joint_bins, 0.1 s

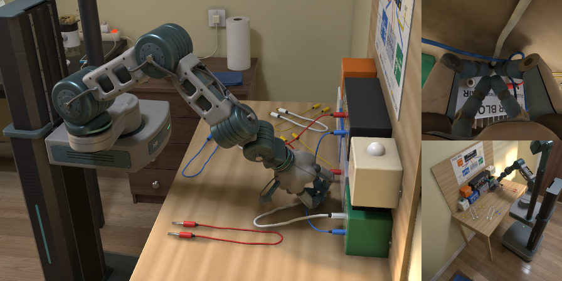R joints 86 -75 52 91 -35 7 -87, 623 -80 817, 49 48 -73, -12 87 48, 7, tips 0 -18 155, 18 0 156, 0 8 151, -10 0 152. Torso joints 561. Base. Camera 676 -1212 1551, -24 85 -47, 97 25 -5

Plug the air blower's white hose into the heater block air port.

130 122 123 136 137 119 139 0 128 127 129 130 128 129 128 130 129 126 128 129 128 128 128 128
